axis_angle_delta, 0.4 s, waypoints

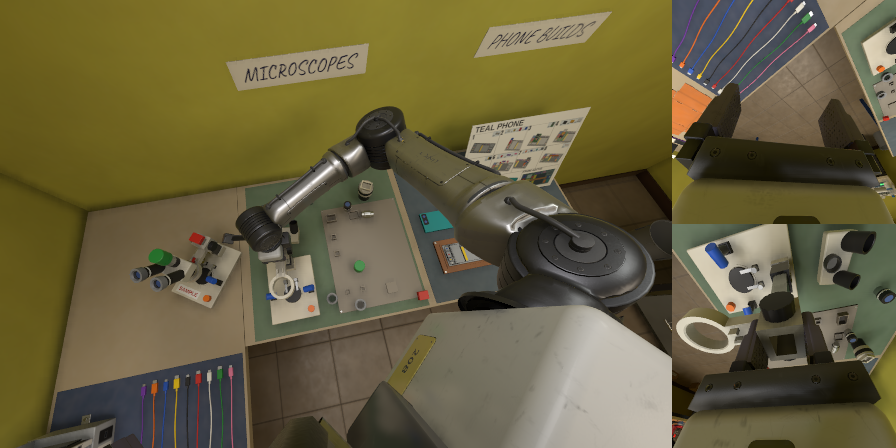R 435 -74 990, 0 -1 -100, 75 -66 1, 40. L 325 376 1143, 0 0 -100, 0 -100 0, 94. Base. Head -50 69. Camera 196 -42 1645, 23 -28 -93, -77 -64 0

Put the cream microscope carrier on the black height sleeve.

right position: 0.3 0.5 -1.3; rotation: 0.19 0.16 0.97 2.1; gripper: 0.1
left position: -0.1 -0.1 0.0; rotation: -0.99 0.15 -0.04 0.1
base: 0.0 0.0 0.0
head: 0.1 0.0
